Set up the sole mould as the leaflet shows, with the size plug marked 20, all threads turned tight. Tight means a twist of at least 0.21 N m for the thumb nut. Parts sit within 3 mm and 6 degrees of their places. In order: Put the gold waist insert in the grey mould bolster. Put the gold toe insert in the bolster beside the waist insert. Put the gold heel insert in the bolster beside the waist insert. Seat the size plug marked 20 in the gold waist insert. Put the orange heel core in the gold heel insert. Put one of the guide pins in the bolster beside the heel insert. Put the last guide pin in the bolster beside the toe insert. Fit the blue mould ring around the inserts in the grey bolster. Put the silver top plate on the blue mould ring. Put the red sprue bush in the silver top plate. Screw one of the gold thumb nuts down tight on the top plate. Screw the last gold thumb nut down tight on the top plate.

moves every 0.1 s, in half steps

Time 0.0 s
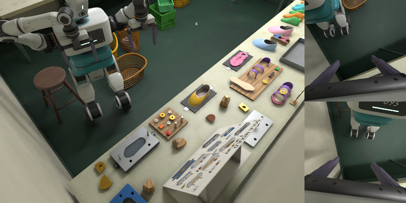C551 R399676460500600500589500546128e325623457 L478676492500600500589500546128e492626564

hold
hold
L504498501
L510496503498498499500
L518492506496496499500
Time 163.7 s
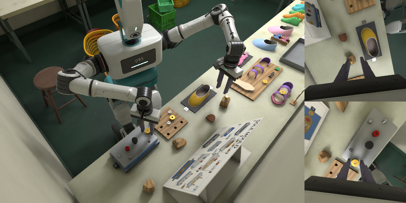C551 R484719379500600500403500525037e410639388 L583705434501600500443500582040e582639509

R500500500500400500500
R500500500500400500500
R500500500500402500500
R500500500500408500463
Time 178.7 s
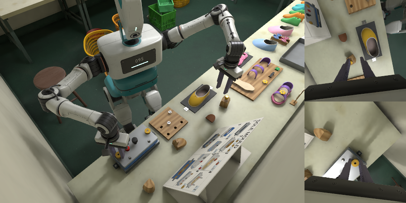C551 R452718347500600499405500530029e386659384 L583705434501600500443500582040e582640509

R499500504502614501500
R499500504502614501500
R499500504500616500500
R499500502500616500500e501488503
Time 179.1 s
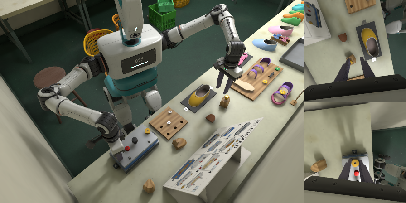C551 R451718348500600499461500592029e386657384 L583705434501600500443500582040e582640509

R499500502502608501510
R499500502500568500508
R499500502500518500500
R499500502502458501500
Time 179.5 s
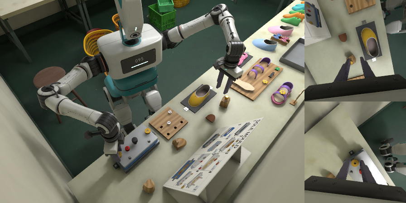C551 R451718348500600500495500600037e386656385 L583705434501600500443500582040e582639509

R500500500500410500500
R503502499501388498500
R500502500500384500500
R500500500500386500500e500502500
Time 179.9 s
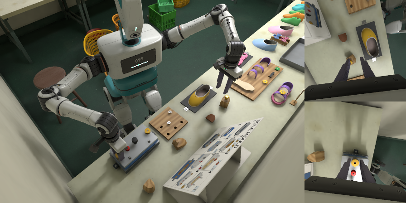C551 R452718348500600500431500572037e386658384 L583705434501600500443500582040e582639509

R500500500500386500500
R500498500500386500500
R500500500500386500500
R500500500500384500500
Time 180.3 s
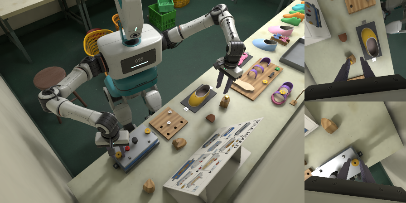C551 R452718348500600500400500494037e386660384 L583705434501600500443500582040e582640509

R500500500500384500500e497500501
R500500500500386500500
R500500500500386500500
R500502500500386500500
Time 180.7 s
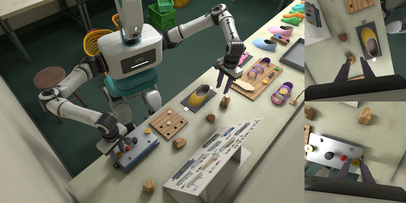C551 R451718348500600500449500414037e386661383 L583705434501600500443500582040e582640509

R500500500500386500500
R500500500500384500500
R500500500500384500500
R500500500500386500500e500500500
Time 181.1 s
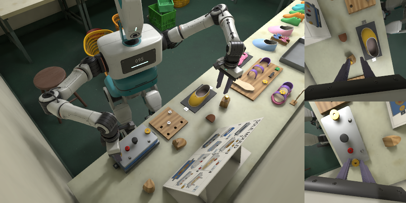C551 R451718348500600500533499406037e386663383 L583705434501600500443500582040e582640509

R500500500500386500500
R500500500500386500500
R500500500502386501500
R500500500500386500500
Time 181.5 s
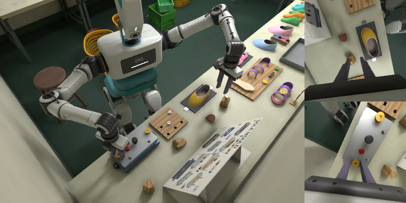C551 R451718348500600500593500463037e386664383 L583705434501600500443500582040e582640509

R500500500500384500500e500500500
R500500500499384502500
R502500501500392500463
R500500500500430500500
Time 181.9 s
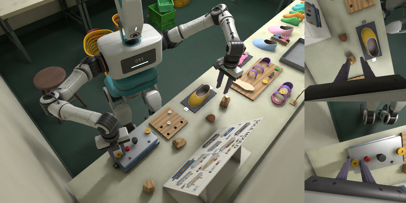C551 R452718348500600500591500542037e386664382 L583705434501600500443500582040e582640509

R498500499500468500500
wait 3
R500500500
hold
hold
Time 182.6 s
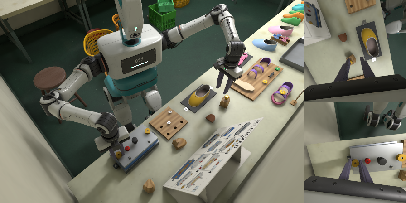C551 R451718348500600500587500549028e386665382 L583705434501600500443500582040e582640509

R500500500500548500500
R500500500500596500500
R500500500500614500500e499490502
R500500500500614500500
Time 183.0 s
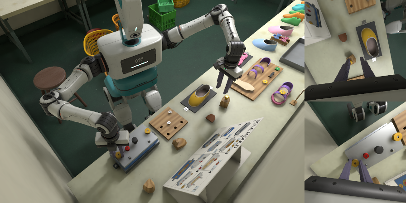C551 R452718348500600500600500494027e386664383 L583705434501600500443500582040e582640509

R498500499500616500500
R498500499500616500500
R498500499500616500500
R498500499500616500500e499490502
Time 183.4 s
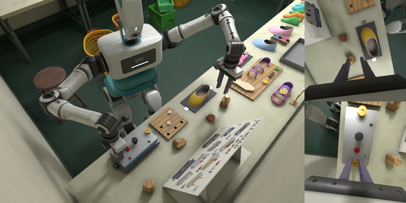C551 R452718348500600500560500420027e386663383 L583705434501600500443500582040e582640509

R497500501500616500500
R497500501500616500500
R497500501500616500500
R497500501500616500500
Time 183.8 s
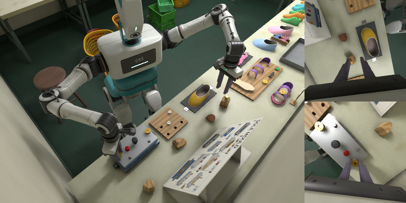C551 R452718348500600500477500403027e386662383 L583706434501600500443500582040e582639509

R497500503500614500500e499492502
R497500503500614500500
R497500503500616500500
R497500503502616501500e499490504
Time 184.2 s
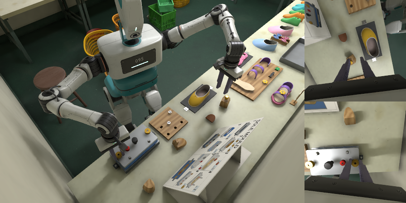C551 R452718347500600499416500445027e386661383 L583706434501600500443500582040e582640509

R499500504502616501500
R499500504500616500500
R499500504500614500500
R499500504500614500500
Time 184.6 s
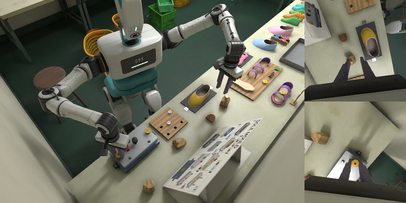C551 R452718347500600499404500529027e386659384 L583705434501600500443500582040e582640509

R499500504501616498500e499486504
R500500504501616498500
R500500504500616500500
R501500503500608500510
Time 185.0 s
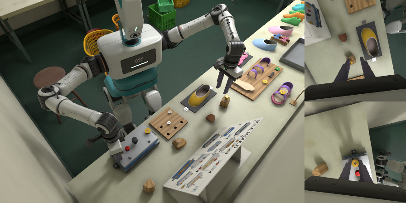C551 R451718348500600500461500592027e386657384 L583705434501600500443500582040e582640509

R501500503500568500500
R501500503500518500500
R501500503500456500500
R500500500500408500500
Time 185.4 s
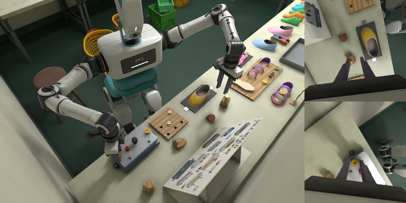C551 R452718348500600500487500599037e386657384 L583705434501600500443500582040e582640509

R498500499500388500500
R498500499500386500500e498504499
R500500500500386500500
R502500501500386500500
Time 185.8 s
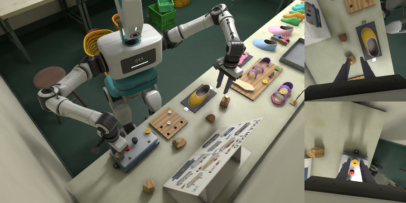C551 R451718348500600500423500564037e386658384 L583705434501600500443500582040e582640509

R500502500500386500500
R501500498500384500500
R500500500500384500500e500500500
R500500500500386500500
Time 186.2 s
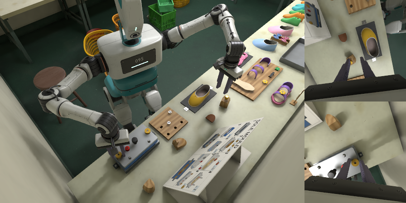C551 R452718348500600500402500483037e386660384 L583705434501600500443500582040e582640509

R500500500500386500500
R500500500500386500500
R500500500500386500500
R500500500500386500500
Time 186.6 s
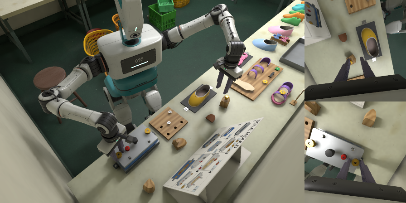C551 R451718348500600499449500414037e386662383 L583705434501600500443500582040e582640509

R500500500500386500500
R500500500500384500500e503498499
R500500500500384500500
R500500500500386500500
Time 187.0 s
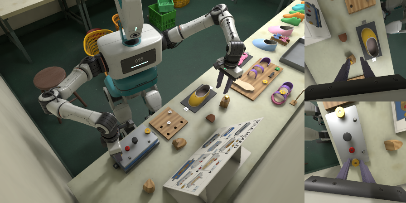C551 R451718348500600500533500406037e386662383 L583705434501600500443500582040e582640509

R500500500500386500500
R500500500500386500500
R500500500499386502500
R500500500499386502500e503502499
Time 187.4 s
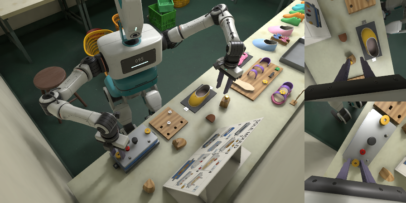C551 R451718348501600500593499464037e386664383 L583705434501600500443500582040e582640509

R500500500502384501500
R500500500500392500463
R500500500500428500500
R500500500500468500500
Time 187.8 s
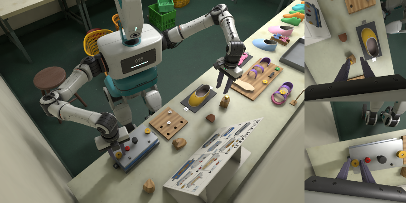C551 R451718348500600500589500545037e386665382 L583705434501600500443500582040e582640509

R500500500500490500500
hold
R500500500
hold
